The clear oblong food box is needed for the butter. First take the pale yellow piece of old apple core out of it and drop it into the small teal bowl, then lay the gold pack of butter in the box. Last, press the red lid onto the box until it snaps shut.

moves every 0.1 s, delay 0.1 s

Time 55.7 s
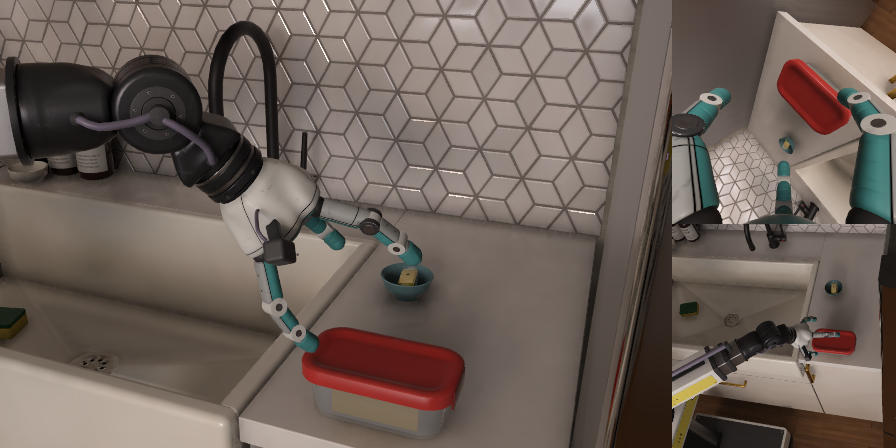C523 R504579400565574519427554541130t500427647i563537647m437536647e440533382

hold
hold
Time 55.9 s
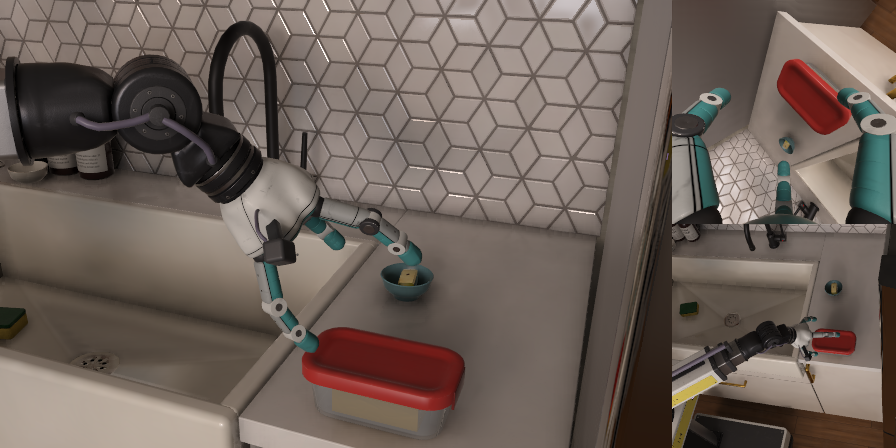C523 R504579400565574519426554541130t500427647i563537647m437536647e440533382

done
